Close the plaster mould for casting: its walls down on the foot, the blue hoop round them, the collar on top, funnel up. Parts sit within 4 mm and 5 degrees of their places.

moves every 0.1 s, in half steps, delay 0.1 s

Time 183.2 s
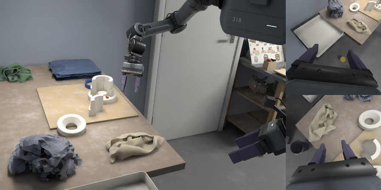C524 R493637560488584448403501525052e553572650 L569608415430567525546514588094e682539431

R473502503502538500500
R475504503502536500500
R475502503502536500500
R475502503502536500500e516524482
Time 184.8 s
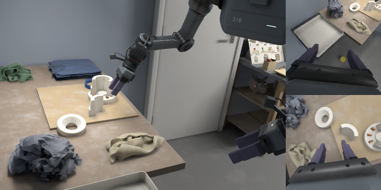C524 R474639563451586489481501598052e560591631 L569608415431567525546514588094e682539431

R483502504500536500500
R483502504500536500500
R483502506500536500500
R483502504500536498500
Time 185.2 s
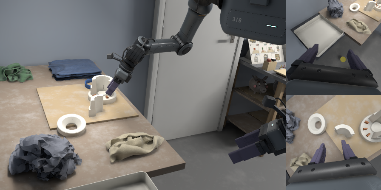C524 R470640564450587503509502600052e556593627 L569608415430567525546514588094e682539431

R485502504500536498500
R485502504500536500500
R483502506502538500500
R483502504500538498500
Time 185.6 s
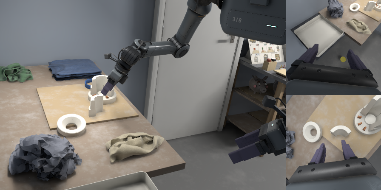C524 R467640565454587517536501593052e551595622 L569608415430567525546514588094e682539431

R486502502498536498500
R487502504500536500500
R485502504500536500500
R483502504500536498500
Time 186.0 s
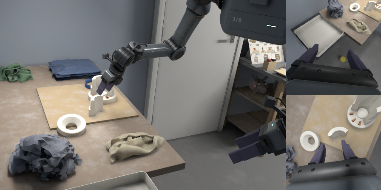C524 R463641566461587529561501579052e546597615 L569608415431567525546514588094e682539431

R486504502500536498500
R486502502500536500500
R485502504500536500500
R485504504498536500500
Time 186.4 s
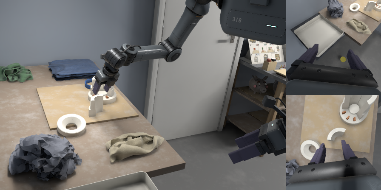C524 R460641567471588538581501559052e540597608 L569608415430567525546514588094e682539431

R486504502498536500500
R486504502500536500500
R484504502500536500500
R483506504498536500500
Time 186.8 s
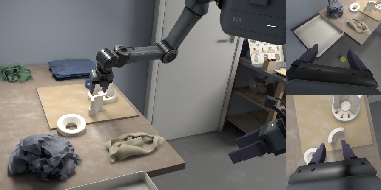C524 R457642567483588544594501535052e534597601 L569608415430567525546514588094e682539431

R483508504498538500500
R483510504500536500500
R485510504500536500500
R487514504498534500500
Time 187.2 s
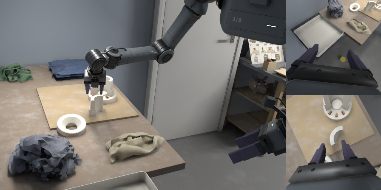C524 R453644568496589546600501507052e529595595 L569608415430567525546514588094e682539431

R491518507498526500500
R495520509500518500500
R499514508
R500504502500502500500
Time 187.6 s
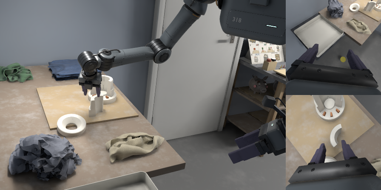C524 R452648570504589546599501489052e526594592 L569608415430567525546514588094e682539431

hold
R500500500
R500504502
R501518510500500502500
R502534518
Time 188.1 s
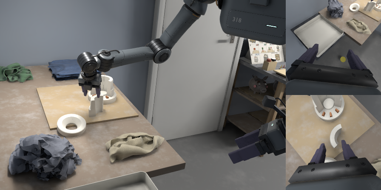C524 R451649570504589545599501489052e527594593 L569608415430567525546514588094e682539431

R503544523
R503542523
R502534518
R500526512
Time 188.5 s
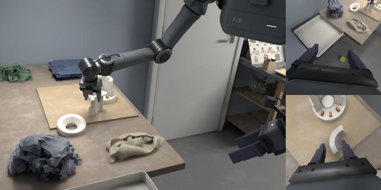C524 R452658575504589545599502488052e528595594 L569608415431567525546514588094e682539431

R499514506
hold
hold
R500500500500500500460
R500500500500500500460
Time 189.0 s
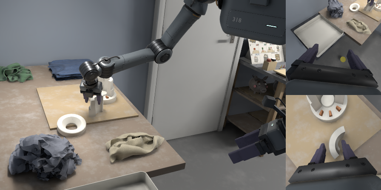C524 R452660577504589545599502488052e528595594 L569608415430567525546514588094e682539431

R500500500500500500460
R500500500500500500460
R500500500500500500468
hold
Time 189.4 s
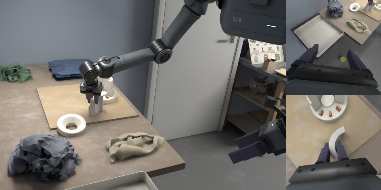C524 R452660577504589545599502488025e528595594 L569608415431567525546514588094e682539431

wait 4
R501478504500498500500
R503458508500494500500
R502458512500482500500
R504468515500470500500
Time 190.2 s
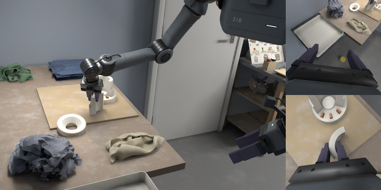C524 R452655578502589545600502492025e531596598 L569608415431567525546514588094e682539431

R506478519500464500500
R506482519500464500500
R504484519500464500500
R504486519500464500500
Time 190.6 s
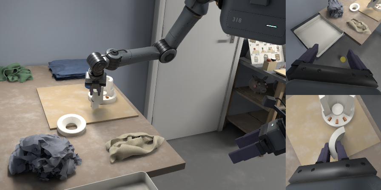C524 R454650582489589544598502519025e537597606 L569608415431567525546514588094e682539431

R506488519502464500500
R506488517502464500500
R504490517500464500500
R504492517500464500500
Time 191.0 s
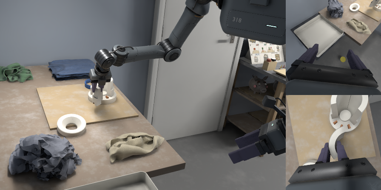C524 R455648585478589540589502546025e544597613 L569608415431567525546514588094e682539431

R506492517500464500500
R506492517502464500500
R506492517502464500500
R504492517500464500500
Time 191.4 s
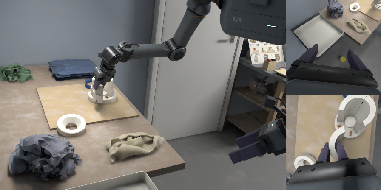C524 R456646589467589532573502569025e551597618 L569608415431567525546514588094e682539431

R504494517500464500500
R504496517500464500500e537502509
R504496517500464500500e538502505
R506496515500464500500e532502504
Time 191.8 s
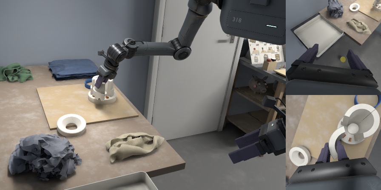C524 R457645593460589521551502586025e559597620 L569608415431567525546514588094e682538431

R506496517502464500500e528500506
R504498519502466500500
R504500519500464500500
R504500519500464500500
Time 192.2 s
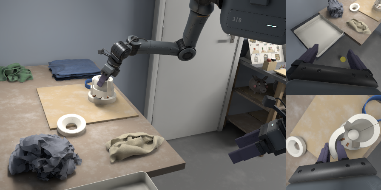C524 R458645596456589510526502597025e564597621 L569608415431567525546514588094e682538431

R503500521500464500500
R503500521500464500500
R505502521500464500500
R505504521500464502500
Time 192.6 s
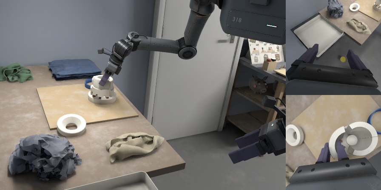C524 R459646601455589497498502600025e565595626 L569608415431567525546514588094e682538431

R505506523500464502500e498482530
R503506525502466500500
R503506525502474500500
R501506524500482500500
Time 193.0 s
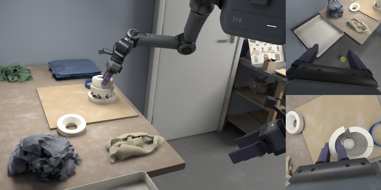C524 R460647606457589486471501596025e564591633 L569608415431567525546514588094e682539431

R502504514
hold
hold
hold
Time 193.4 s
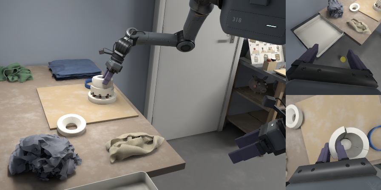C524 R460648608458589483466502594025e564590634 L569608415431567525546514588094e682539431

R499502508
R498504512500498502500
R498506512
R499506508
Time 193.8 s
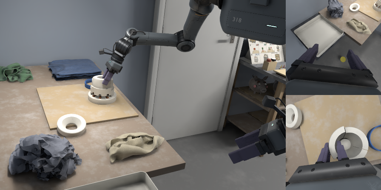C524 R460649610457589483465502594025e564589635 L569608415431567525546514588094e682539431

R500510502
R500514500
R500516500
R500512500
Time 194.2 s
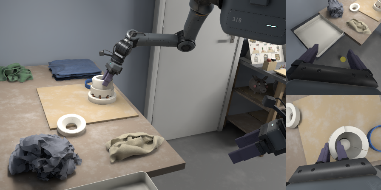C524 R460652610457589483465501594025e564589634 L569608415431567525546514588094e682539431

R500506500
hold
hold
R500498500
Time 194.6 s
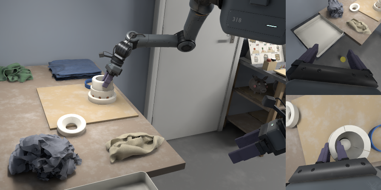C524 R460653610457589483465501594025e564590634 L569608415431567525546514588094e682539431

hold
hold
hold
R500500500500500500515
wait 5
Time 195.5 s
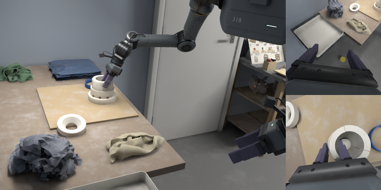C524 R460653610457589483465502594040e565590634 L569608415431567525546514588094e682539431

hold
hold
R508478503
R515452510500502500500
R518432531500510500500
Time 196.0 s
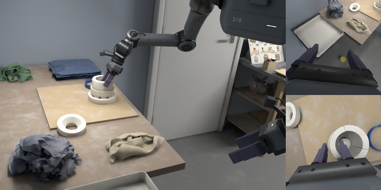C524 R462648611457589483466501594040e566588636 L569608415431567525546514588094e682538431

R518426549500520500500e516486518
R508446576500530502500e517490512
R496478594500536502500e513492510
R489502599502538500500e507494505
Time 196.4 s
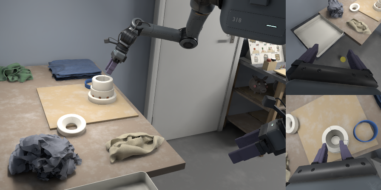C524 R464637627454588492486501599040e569586639 L569608415431567525546514588094e682539431

R484514595502538502500e502498500
R484520593502538502500e500502498
R486524593502536502500e494502499
R484522593502538502500e490500501
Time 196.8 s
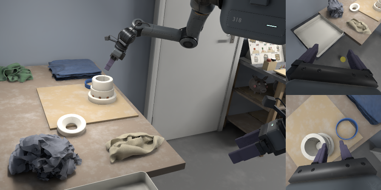C524 R460641647452588506514501599040e569586640 L569608415431567525546514588094e682539431

R484524591502538502500e486500500
R483536587502538502500e480500499
R483550583502538502500e474502497
R483568568502536502500e471504492
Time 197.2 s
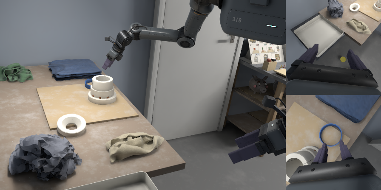C524 R457648667455587520542501591040e564586639 L569608415430567525546514588094e682539431

R484580548504532502500e465506489
R489570527504522501500e469506488
R493550511502512500500
R496526503
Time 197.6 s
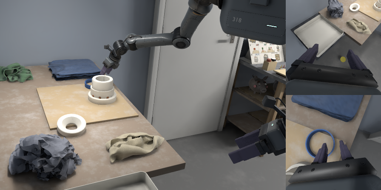C524 R454663674459587529557500582040e558587637 L569608415430567525546514588094e682538431

hold
hold
hold
R496514503
R489526507
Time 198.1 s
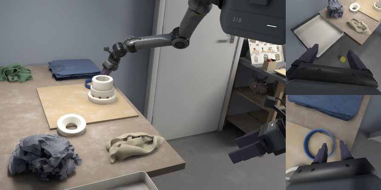C524 R454664674459586529558500582040e557587637 L569608415431567525546514588094e682538431

R487528508
R487526508
R491522509
R491516505
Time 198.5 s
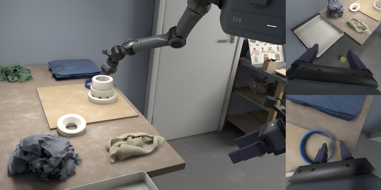C524 R451670676459586529558500582040e551586636 L569608415431567525546514588094e682538431

R496510501
R500504502
hold
R500498500500500500460
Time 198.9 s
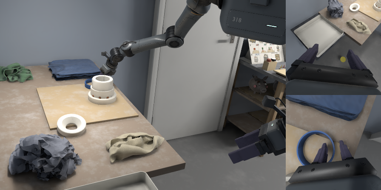C524 R450672677459586529557500582040e549586636 L569608415431567525546514588094e682538431

hold
R500500500
hold
hold
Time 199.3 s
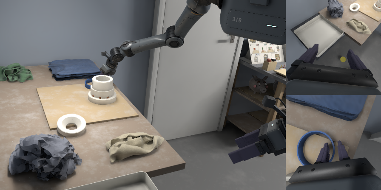C524 R450672677459587529558500582014e549586636 L569608415431567525546514588094e682538431

hold
hold
hold
R500476500
R500448500e523500509
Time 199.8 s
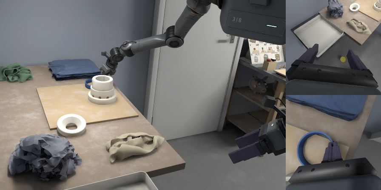C524 R450672677459587529558500582004e550585636 L569608415431567525546514588094e682538431

R500420502e529498512
R500402498e528496514
R503394492e523498509
R507398479498500500500e520506499
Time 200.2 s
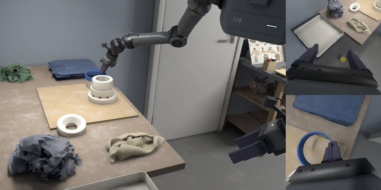C524 R450653676459586529557500582004e556585639 L569608415431567525546514588094e682539431

R516416452e522516483
R526436425e528528467
R532464405e532534458
R535486400e534536454
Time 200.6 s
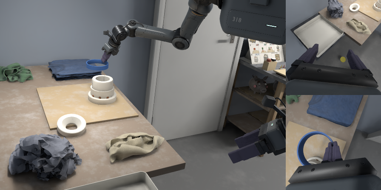C524 R455636664459586529557500582004e562590633 L569608415431567525546514588094e682538431

R535496398e536532454
R533500399e536526458
R527506413e534516472
R521514432e530506490
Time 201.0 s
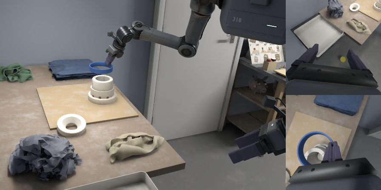C524 R462635643459586529558500582004e570595625 L569608415431567525546514588094e682538431

R513520459e523496509
R509524479e516490518
R503516492e508494513
Re503498504
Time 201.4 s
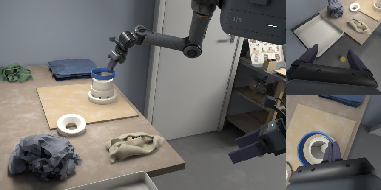C524 R465639635459587529558500582004e574594627 L569608415431567525546514588094e682538431

hold
hold
R500502498
R499504496
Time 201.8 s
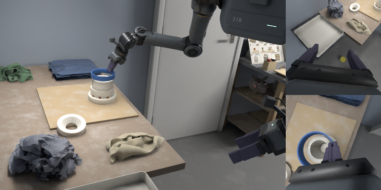C524 R465639635459587529557500582004e574594627 L569608415431567525546514588094e682538431

R498504498
R498506500
R500512500
R500516500
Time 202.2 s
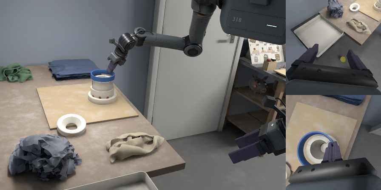C524 R465641634459587529557500582004e574593629 L569608415431567525546514588094e682538431

R500518500
R500516500
hold
hold
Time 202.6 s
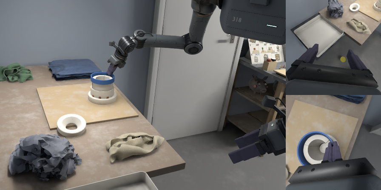C524 R465644634459587529557500582004e574591632 L569608415431567525546514588094e682538431

hold
R502502500500500500517
hold
hold
hold
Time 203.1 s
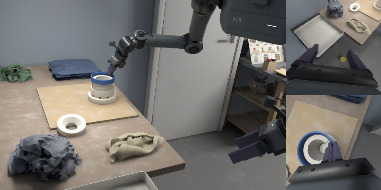C524 R465644634459586529557500582018e574591632 L569608415431567525546514588094e682538431

R498500500
hold
hold
hold
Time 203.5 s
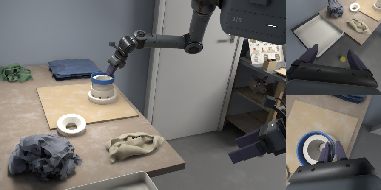C524 R465644634459587529557500582021e574591632 L569608415431567525546514588094e682538431

R505480493497500496540
R508462487493500491540
R507468481492500487540
R505482480490500485540
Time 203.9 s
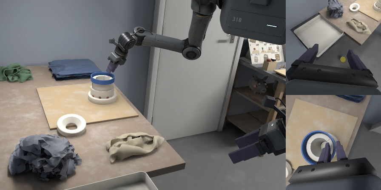C524 R466639632464590525557501582034e569599617 L569608415430567525546514588094e682538431

R503488478490500483540
R504494470488500480540
R503500458483500474531
R502504450480500469500e401478374
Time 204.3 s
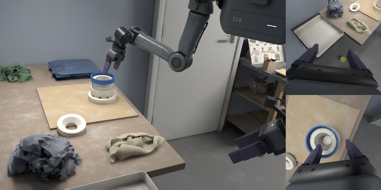C524 R467638626478596515557501582091e548603584 L569608415430567525545514588094e682538431

R501504446478500467500e431474423
R504508452481500471500e461482461
R503516464486500480500e487492490
R503518478492500487500e499500504
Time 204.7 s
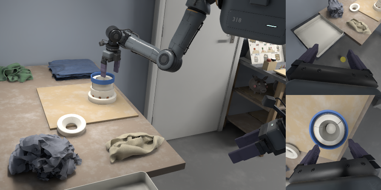C524 R467640615497600501557501582093e538599573 L569608415430567525546514588094e682538431

R501510492
R498502498
hold
hold
R500510500
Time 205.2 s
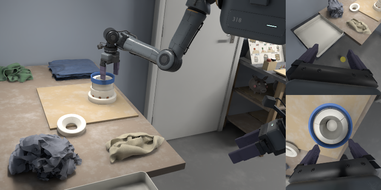C524 R467641614500600500557500582093e538599574 L569608415431567525546514588094e682538431

R500518500
R502522500
R502520500
R500524498
